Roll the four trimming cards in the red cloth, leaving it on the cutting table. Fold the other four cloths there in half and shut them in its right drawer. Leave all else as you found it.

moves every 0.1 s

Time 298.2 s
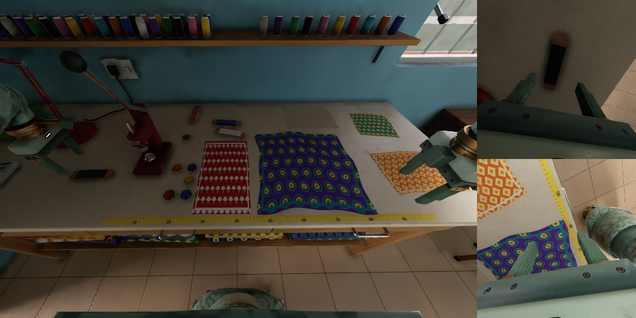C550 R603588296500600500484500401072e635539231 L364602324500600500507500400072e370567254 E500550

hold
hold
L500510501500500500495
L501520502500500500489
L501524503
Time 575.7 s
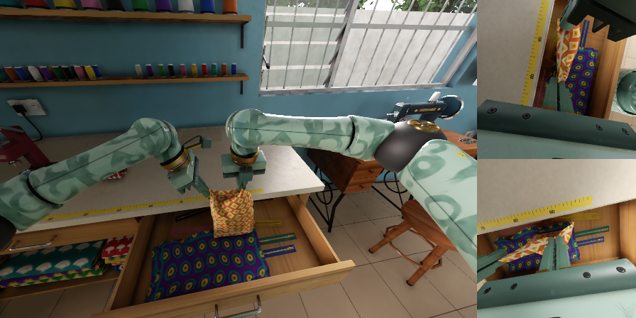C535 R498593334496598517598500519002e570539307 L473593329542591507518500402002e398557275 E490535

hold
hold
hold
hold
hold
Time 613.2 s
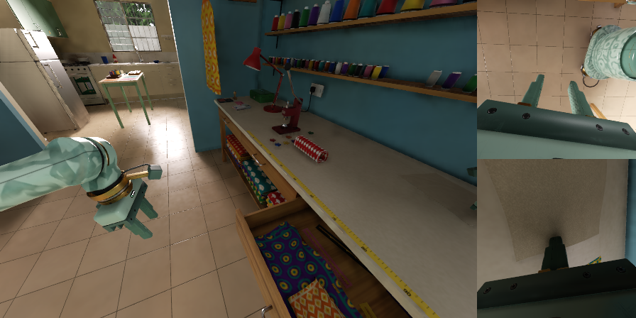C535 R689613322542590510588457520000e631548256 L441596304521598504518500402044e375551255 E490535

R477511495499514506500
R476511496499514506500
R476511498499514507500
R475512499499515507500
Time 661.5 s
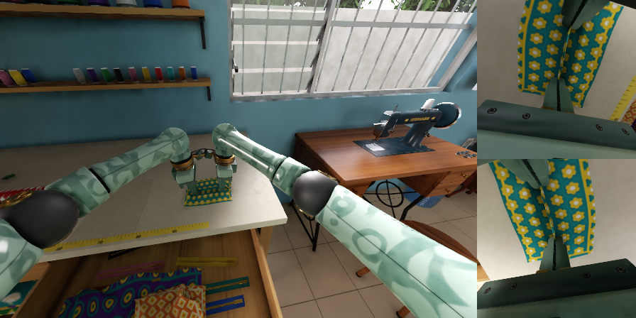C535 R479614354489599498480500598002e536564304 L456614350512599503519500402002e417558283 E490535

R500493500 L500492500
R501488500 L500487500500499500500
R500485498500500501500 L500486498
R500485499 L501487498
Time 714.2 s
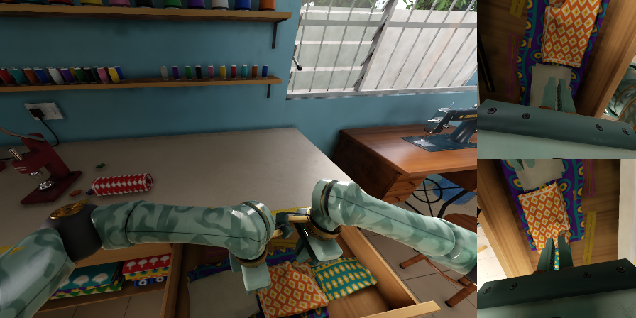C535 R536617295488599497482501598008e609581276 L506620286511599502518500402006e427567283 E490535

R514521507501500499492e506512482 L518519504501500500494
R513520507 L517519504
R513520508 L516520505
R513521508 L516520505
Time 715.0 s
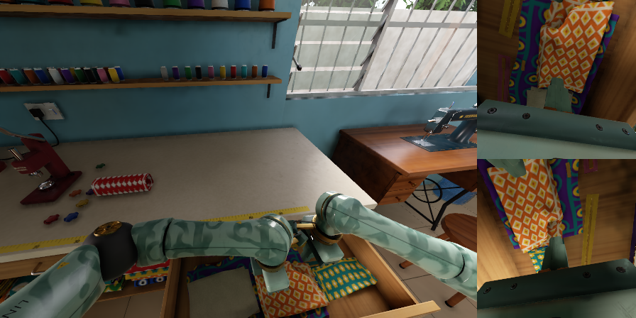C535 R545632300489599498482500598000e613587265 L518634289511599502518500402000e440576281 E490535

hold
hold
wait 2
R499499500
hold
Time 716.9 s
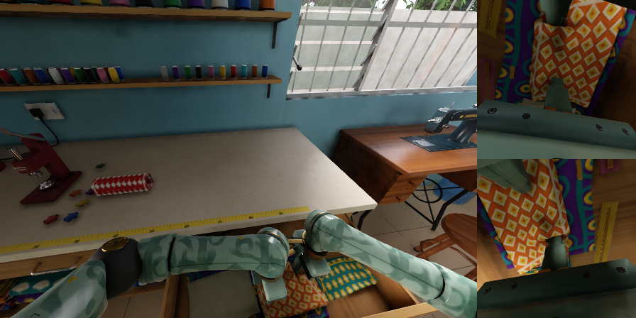C535 R541646298488599498482500598000e609596260 L519646288512599502518500402000e441584277 E490535

hold
R501500499
L500500500499499499500
R500500500
R499501500 L500501499500500500500
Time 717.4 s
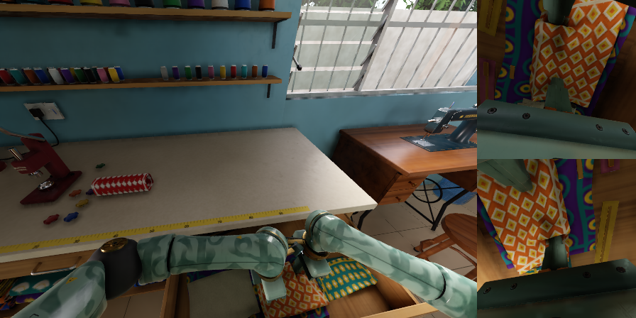C535 R541646298488599498482500598000e609596260 L519646288513599502519499402000e440584277 E490535

L501501499
hold
R500500499 L500500500
L500501500
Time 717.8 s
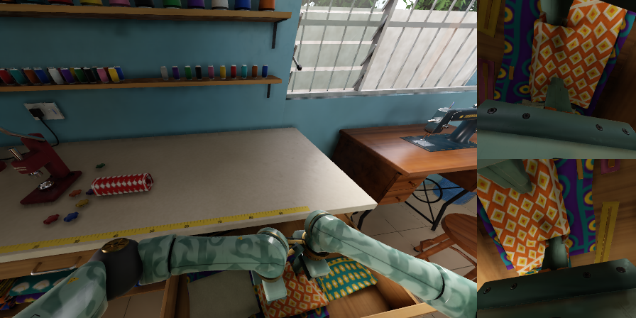C535 R541646298488599498482500598000e608596260 L519646288512599502518499402000e441584277 E490535

R500500500
R500500500
L500501499
R500500499
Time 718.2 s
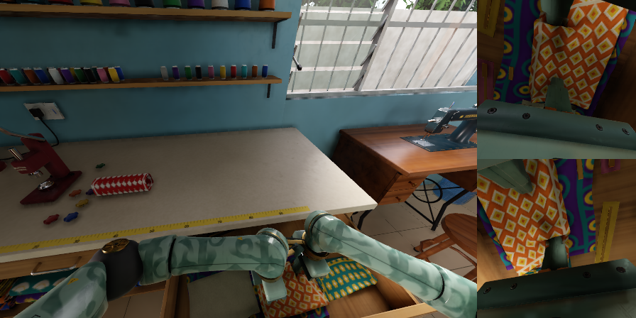C535 R541647298488599498482500598000e608596260 L519647288512599502518499402000e441585276 E490535

R500501499 L500501500
hold
R501500501
R503500502 L500501499
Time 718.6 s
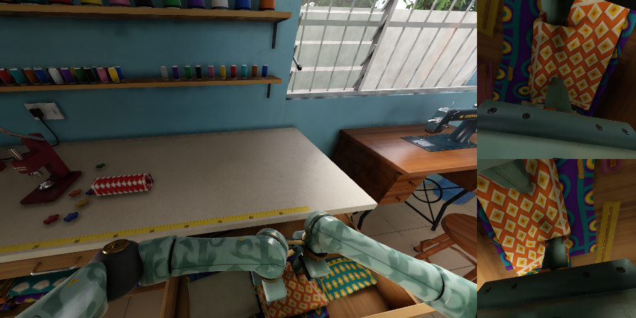C535 R541647298488599498482500598000e608596260 L519647288512599502518499402000e441585276 E490535

R505500503
R506501503 L500501500
R505501503
R505500503 L500501500
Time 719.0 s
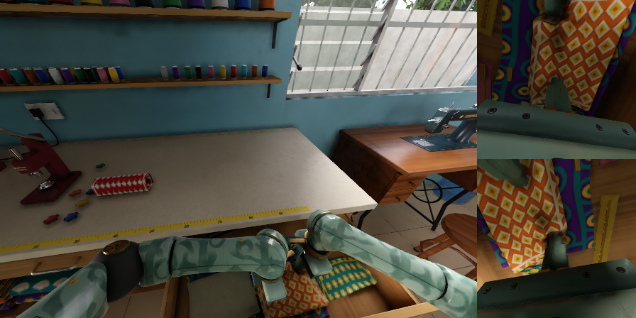C535 R543648299488599498482500598000e609595260 L519648288512599502518499402000e441585276 E490535

R505500503
R505500503
R505501504500500499500 L500501499
R506501504
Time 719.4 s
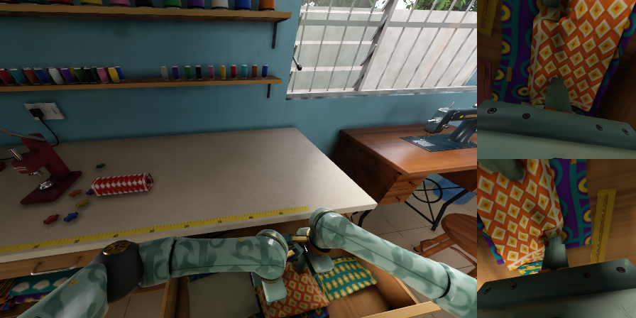C535 R545648301488599498482500598000e610594260 L519648288512599502518499402000e441585276 E490535

R505500503 L500501500
R506501503
R504501502
R502500501
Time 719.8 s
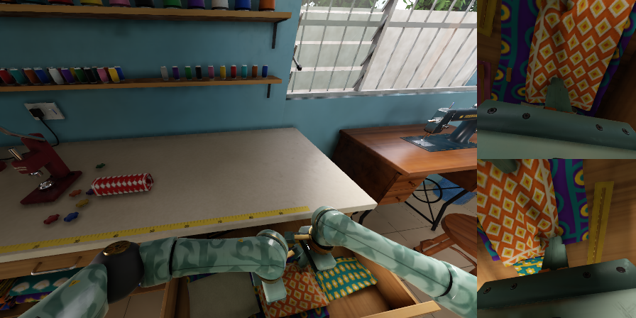C535 R547648302488599498482500598000e611594259 L519648288512599502518500402000e441586276 E490535

hold
hold
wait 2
R500494500 L499492499
R499487500 L497482499
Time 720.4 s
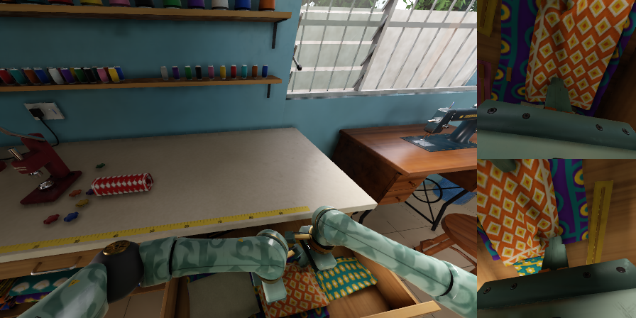C535 R548647302488599498482500598000e611593260 L519647288512599502518500402000e441585276 E490535

R498482499 L493475499
R496480498 L488473497
R493476497 L483470496
R489473496 L479468496
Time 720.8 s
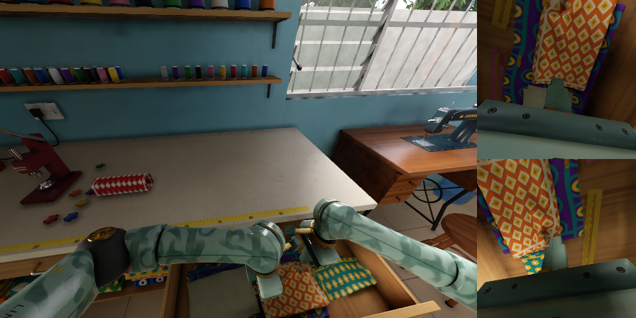C535 R546640302488599498482500598000e612589263 L515637287513599502519500402000e435578280 E490535

R487471495 L476467496
R487471495 L473467496
R485471495 L469468496
R483473494 L465470497501500501500
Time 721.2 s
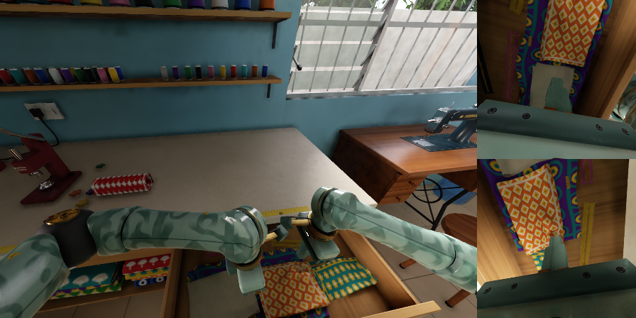C535 R540626300489599498482500598000e611585271 L502622286513599502519500402000e423568282 E490535

R477477493503500500500 L458472500503499501500
R471482492507500499500e478502522 L453475502505499501500e456481490
R467485491509500498500 L450476502505500502500e454483485
R466486490509500498500 L448476503505500502500
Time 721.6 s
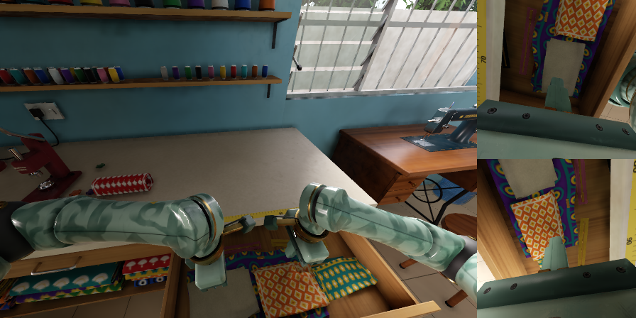C535 R528618297490599507482492598000e602584281 L483610286512599509519507402000e404559278 E490535

R465487490509501498500 L448477503505499502500
R464487490509501497500 L448477503505499501500
R465487490509501498500 L448477503505499501500
R467488490509500498500e456483528 L451478503505499502500
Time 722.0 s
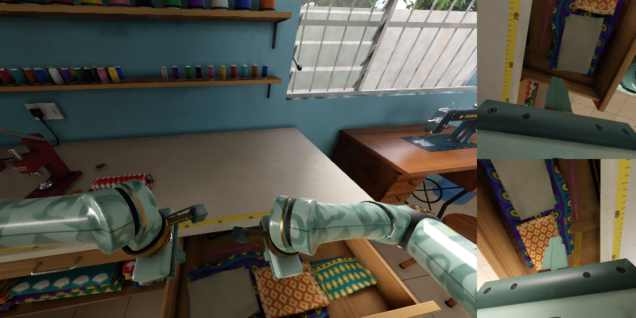C535 R513612292494598521482478596000e585579295 L460600288510598517520515403000e384552265 E490535

R480492493505500499500 L469486501
hold
hold
R501500500
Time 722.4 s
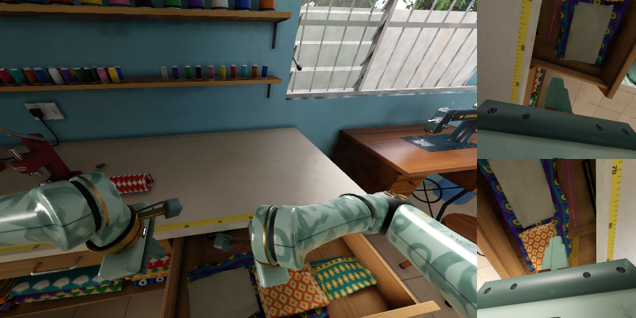C535 R508610291495597525482474595000e577576299 L453597288509598519521517404000e378549259 E490535

hold
hold
B497500500
B486500500
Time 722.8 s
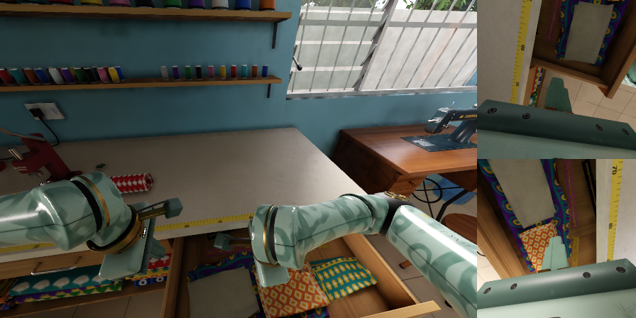C535 R508610291495597525482474595000e577576299 L453597288509598519521517404000e378549259 E490535

B472500500
R500498496501500500500 B458500500
R500498497 B449500499
B442500499
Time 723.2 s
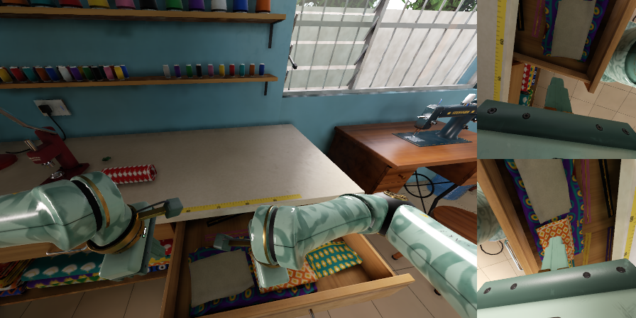C535 R508610291495597525482474595000e577576299 L453597288509598519521517404000e378549259 E490535

L500499499 B441500499
B443500500
B450500500
B460500500
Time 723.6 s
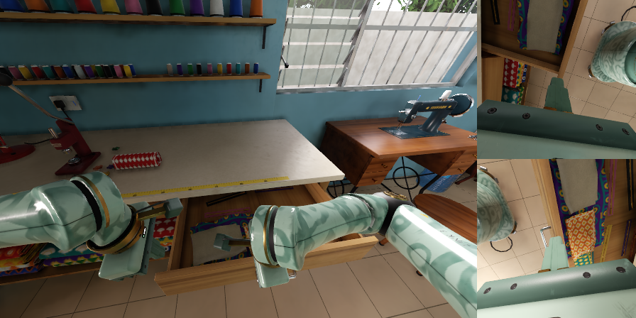C535 R508610291495596526482474595000e577576300 L453597288509598520521517404000e378549260 E490535

B473500500
B487500500
hold
hold
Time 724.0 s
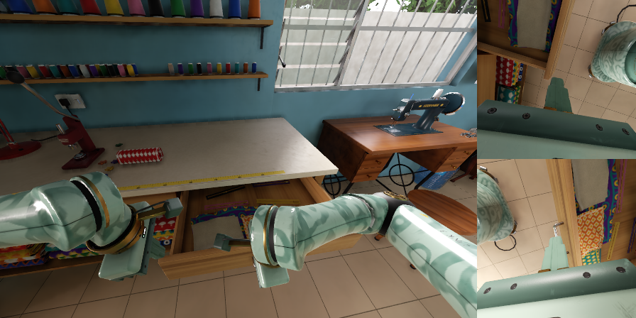C535 R508610291495597526482474595000e577576300 L453597288509598520521517404000e378549259 E490535

hold
hold
hold
hold
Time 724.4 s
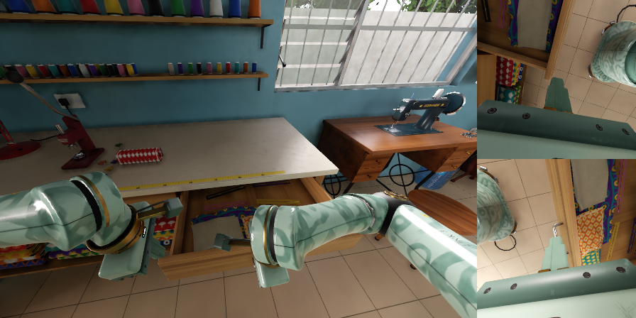C535 R508610291495597526482474595000e577576300 L453597288509598519521517404000e378549259 E490535

hold
hold
R494510502504500501500e497505499
R489521506507500501500e493514495
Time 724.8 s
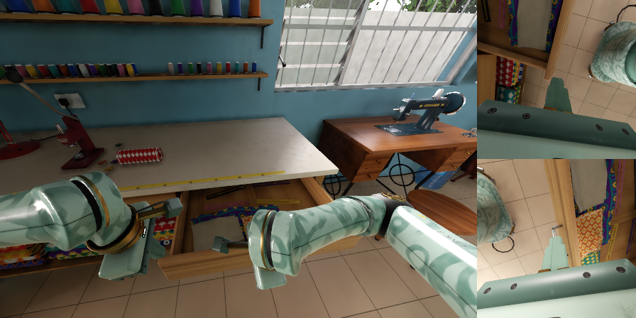C535 R506613292494595529482470594000e576577299 L453597288509598519521517404000e378549259 E490535

R487524507508500501500
R488523507508500502500
R490521506508500502500
R492520506508500501500
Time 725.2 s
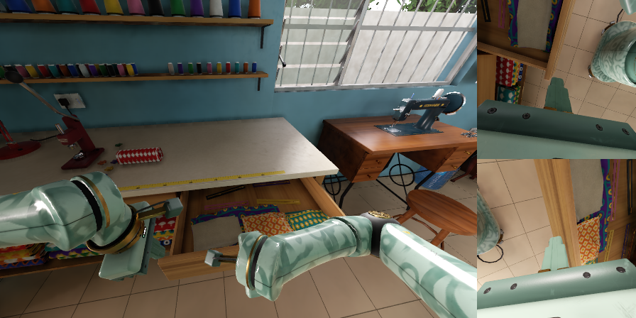C535 R501623295492591540483460590000e573587295 L453597288509598519521517404000e378549259 E490535

R494518506507500501500
R495516505506500501500
R496515505505500501500
R497513505505500501500
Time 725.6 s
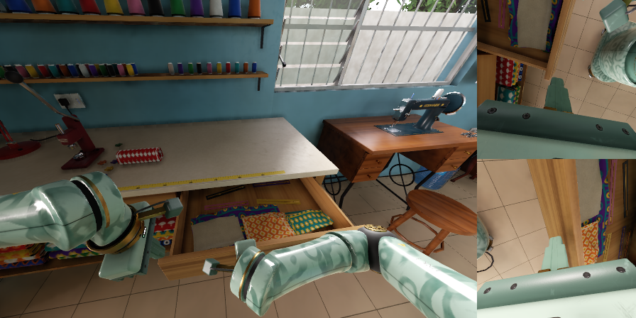C535 R499630297491588547484452586000e573593290 L453597288509598519521517404000e378549259 E490535

R499508503e503508493
Re502505496
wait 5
R501500499
hold
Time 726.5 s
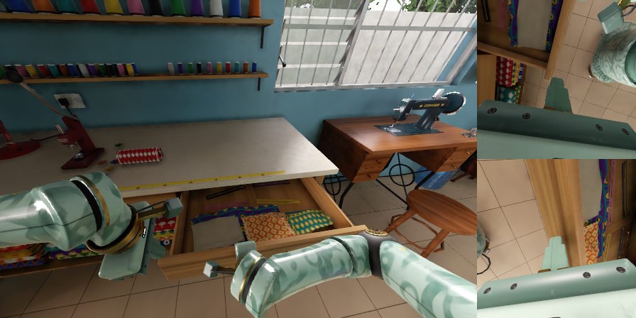C535 R499632298491587549484450585000e574595288 L453597288509598519521517404000e378549259 E490535

hold
hold
R499503503501499501500
R498505506
R499504506
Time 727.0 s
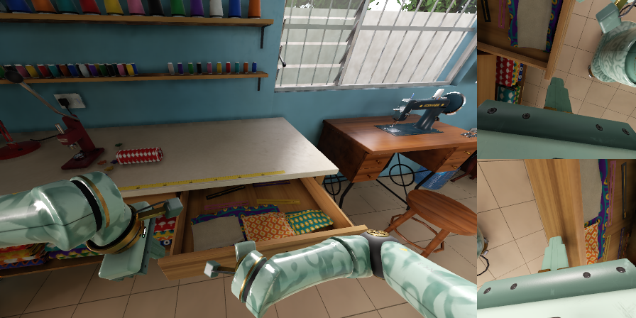C535 R499633299490586549484450585000e574595288 L453597288509598519521517404000e378549259 E490535

R499501506
R499499508502500500500
R498500512504500501500
R497500516505501501500
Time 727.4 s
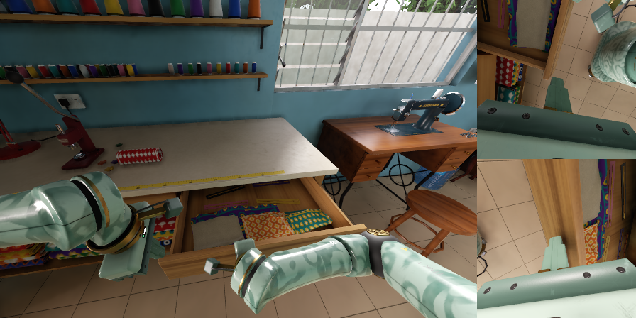C535 R498634301490586551484448584000e574595289 L452597288509598520521517404000e378549260 E490535

R497500517505501501500
R497500519507500501500
R496500521508499501500
R496500522507500501500
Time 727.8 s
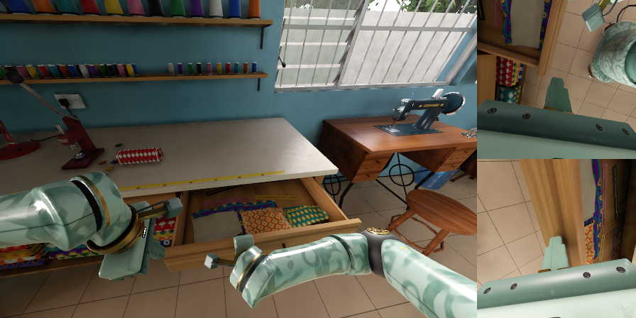C535 R497634306489582556485443581000e574594289 L452597288509598519521517404000e378549260 E490535

R496499521507500502500
R496499521508500502500
R495499521508500501500
R495499521508500501500
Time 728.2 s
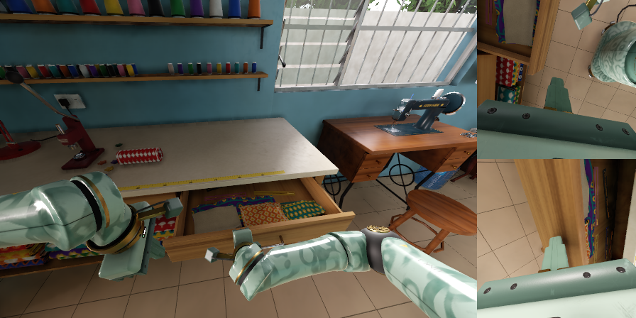C535 R496634313488576564486435575000e574593290 L452597288509598519521517404000e378549260 E490535

R495499522508500502500
R495499521507499502500
R495499521507499502500e498492506
R494499521508500502500
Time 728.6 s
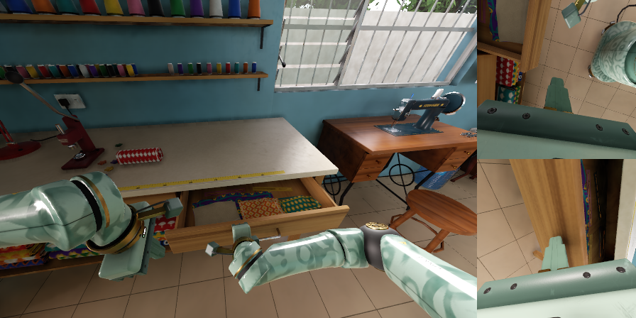C535 R495634320486570571487428568000e574592291 L452597288509598519521517404000e378549259 E490535

R494499521508500502500
R494499521507499501500
R494499521507499501500
R494498521507499502500
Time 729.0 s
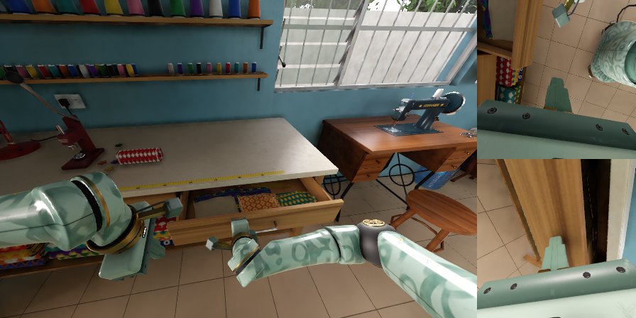C535 R494635329486561578489421560000e573591292 L452597288509598519521517404000e378549259 E490535

R494498521507499502500
R493498521507499502500
R493498521507499502500
R493498520507499502500e493495506
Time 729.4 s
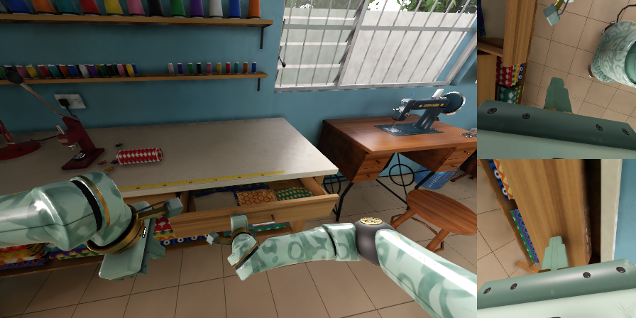C535 R492635336485553583490415552000e572590293 L452597288508598519521517404000e378549259 E490535

R493498520508499502500e493494506
R493498520508499502500
R493498521507499502500
R492498521507499502500
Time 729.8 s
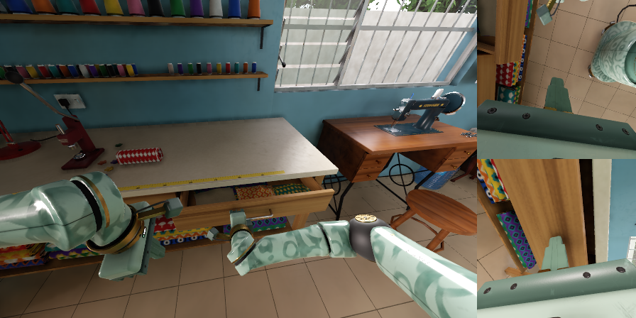C535 R491635343484544588492410543000e569589294 L452597288508598520521517404000e378549259 E490535

R492498521507499501500
R492498520507499501500
R492497520506498502500
R492497520504498502500
